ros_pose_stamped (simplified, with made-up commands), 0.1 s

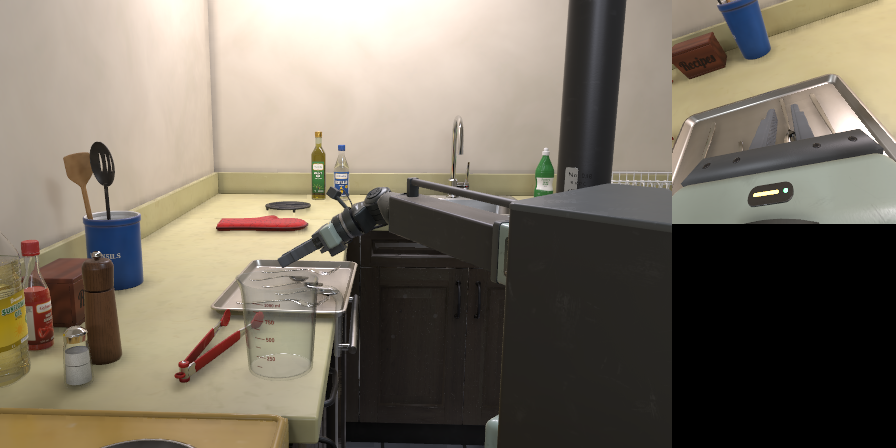R 190 979 57, -52 68 -51, 80 61 0, 26. Camera -654 -128 410, 66 73 -19, 74 -67 0
pose: {position: {x: 0.1899, y: 0.9785, z: 0.0573}, orientation: {x: -0.387, y: -0.779, z: -0.217, w: 0.443}}
gripper: {position: 0.0256}

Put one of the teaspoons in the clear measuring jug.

pose: {position: {x: 0.1899, y: 0.9784, z: 0.0550}, orientation: {x: -0.387, y: -0.779, z: -0.217, w: 0.443}}
